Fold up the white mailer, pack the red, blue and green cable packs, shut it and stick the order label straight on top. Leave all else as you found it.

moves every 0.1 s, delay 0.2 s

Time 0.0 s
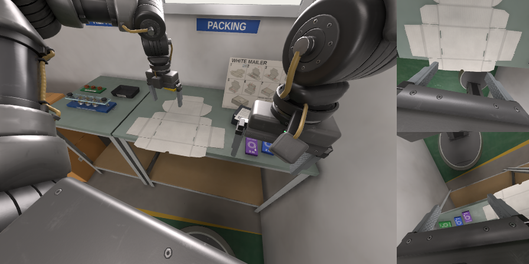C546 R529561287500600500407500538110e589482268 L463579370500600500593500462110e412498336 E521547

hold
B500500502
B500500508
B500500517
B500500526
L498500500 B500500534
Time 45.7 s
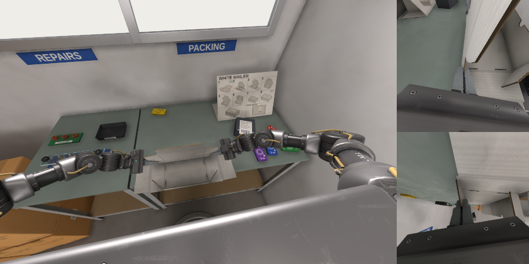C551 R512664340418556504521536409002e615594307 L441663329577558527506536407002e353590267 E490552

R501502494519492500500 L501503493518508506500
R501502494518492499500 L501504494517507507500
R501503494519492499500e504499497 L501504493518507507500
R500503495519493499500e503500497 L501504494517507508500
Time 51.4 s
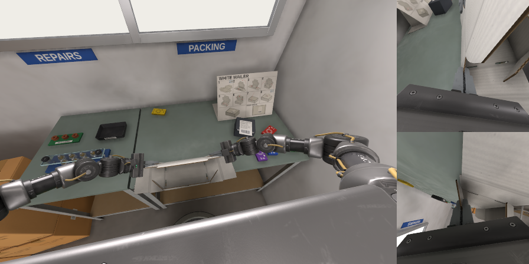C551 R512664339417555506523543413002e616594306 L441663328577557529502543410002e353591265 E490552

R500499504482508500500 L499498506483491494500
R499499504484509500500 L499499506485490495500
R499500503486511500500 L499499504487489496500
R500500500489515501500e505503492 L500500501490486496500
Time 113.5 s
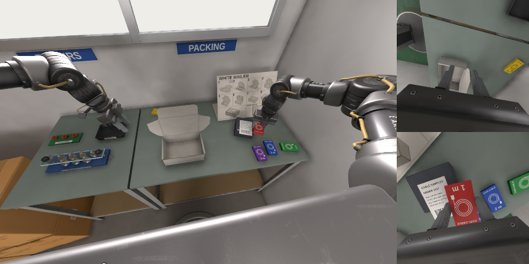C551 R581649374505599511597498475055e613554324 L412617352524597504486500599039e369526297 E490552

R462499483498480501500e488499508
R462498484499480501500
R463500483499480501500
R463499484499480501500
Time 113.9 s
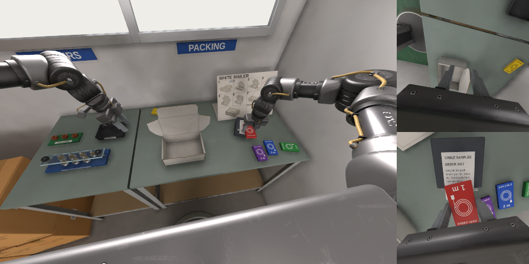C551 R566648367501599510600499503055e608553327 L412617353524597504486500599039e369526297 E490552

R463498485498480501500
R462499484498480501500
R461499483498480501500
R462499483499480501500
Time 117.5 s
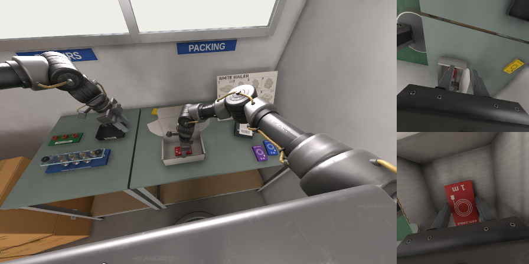C551 R472674351483599497485501599055e533571336 L412617353524597504486500599039e369526297 E490552

R500500500
hold
R500500500500499500512
hold
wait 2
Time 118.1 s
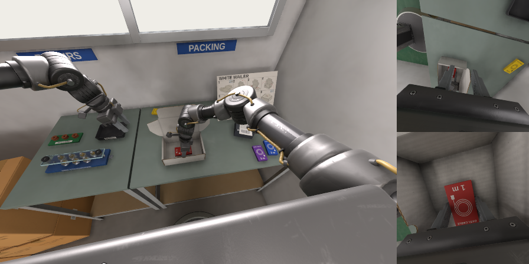C551 R472674351483599497485500599061e532571336 L412617353524597504486500599039e369526297 E490552

R500488500
R500467500
R504450501500502500500
R512447500500505500500
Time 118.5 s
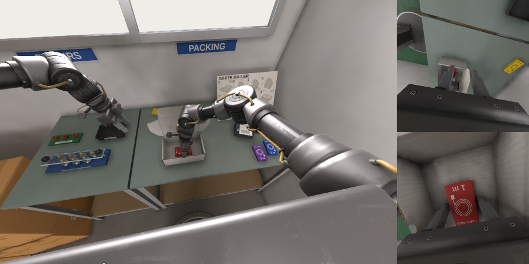C551 R472671351483598497485500599067e534567337 L412617352524597504486500599039e369526297 E490552

R525459501500509500500
R540478502500514500500
R551494503499518500500
R555502503499520500500
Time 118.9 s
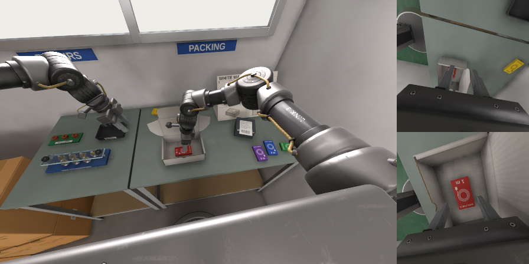C551 R479652352483598499494500600067e547556342 L412617353524597504486500599039e369526297 E490552

R554504502499520500500
R553504502500519500500e548500497
R553504502500519500500
R554504503500519500500
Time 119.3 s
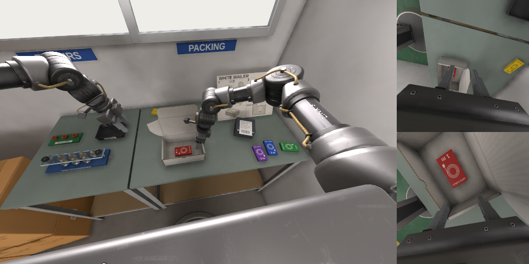C551 R500653352483598503521500598067e568557341 L412617352524597504486500599039e368526297 E490552

R554505502500520500500
R554504503500520500500
R553504502499519499500
R553504502499519499500
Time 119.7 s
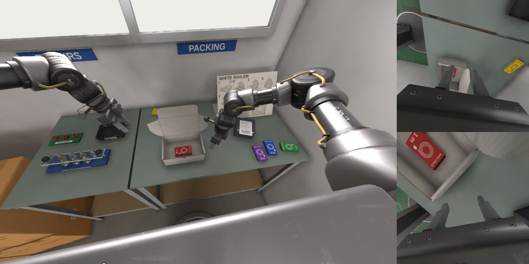C551 R522655353484598508547500588067e589558336 L412617352524597504486500599039e369527297 E490552

R553504502500519500503
R553504503500519500500e540499479
R553504503500520500500e536496479
R553504503500520500500e535498477
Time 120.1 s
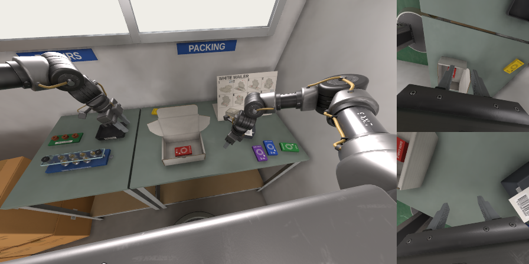C551 R544656354487598512569501572068e606558328 L412617352524597504486500599039e369527297 E490552

R553504502500519500500e534500475
R553504503500519499500
R554504503500520499500
R553504503500520500500
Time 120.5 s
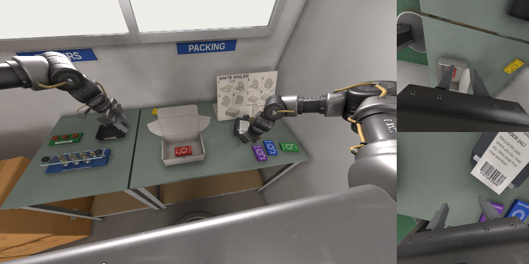C551 R566658355491598515586501550070e620557318 L412617352524597504486500599039e369526297 E490552

R554504502500520500500
R554504502500519500500
R553504503500519500500
R552503503501519500500e514497483
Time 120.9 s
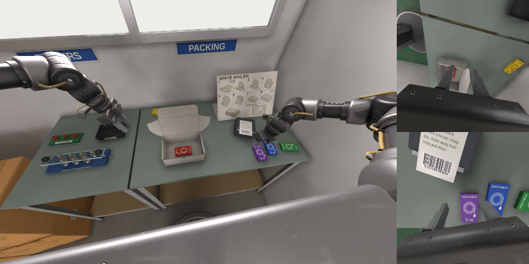C551 R587660355495599516597501524070e630558308 L412617352524597504486500599039e369526297 E490552

R541503502501515499500e511497486
R522501501500508499500
hold
hold
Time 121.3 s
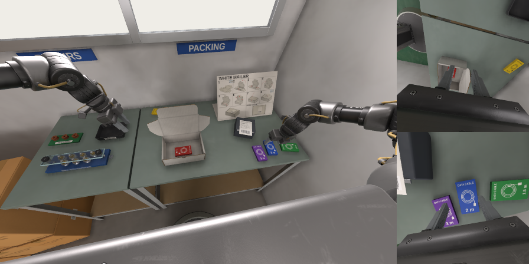C551 R606661356499598518600500501070e634557302 L412617352524597504486500599039e368527297 E490552

hold
R499518500
R499534500501500500497
R500537499500500500497
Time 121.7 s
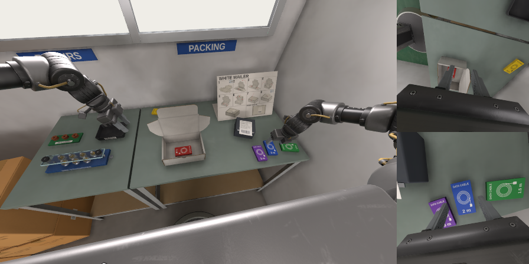C551 R606661356500598517600500501070e634558302 L412617352524597504486500599039e369527297 E490552

R500526501
R500513500
R499504499
hold
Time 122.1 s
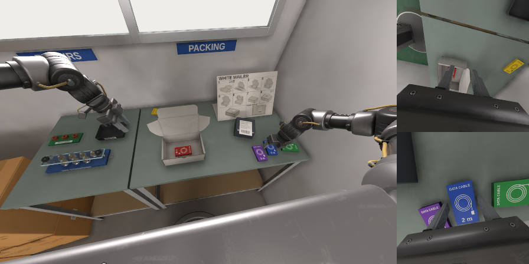C551 R606674356500599517600500501067e630564305 L412617352524597504486500599039e368527297 E490552

R500500500500500500497
hold
R500500500500500500497
hold
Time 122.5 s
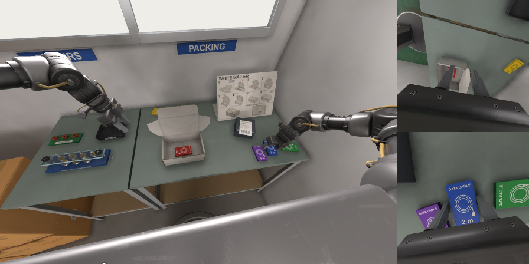C551 R606675356500598517600500501064e630564305 L412617353524597504486500599039e369527297 E490552

R500499500500500500497
hold
R500500500500500500497
hold
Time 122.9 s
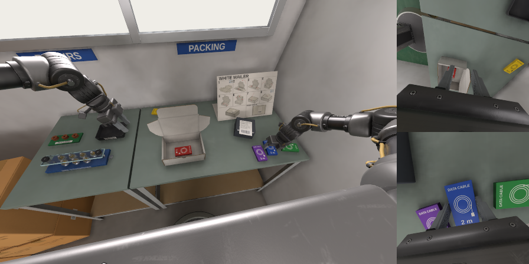C551 R606675356500598517600500501058e630564305 L412617353524597504486500599039e369527297 E490552

R500500500500500500497
hold
hold
R500500500500500500497
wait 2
R500477500
R500455500
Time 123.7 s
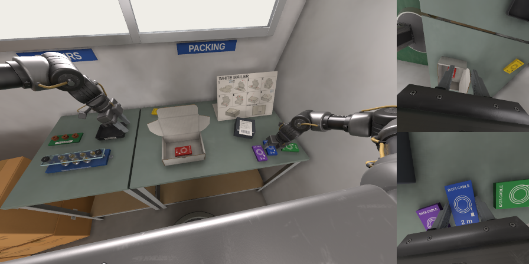C551 R606675356500598517600500501055e630564305 L412617352524597504486500599039e369527297 E490552

R496443500501499500500
R490446498500497500500e509474492
R474461498500490500500
R457478499499484500500
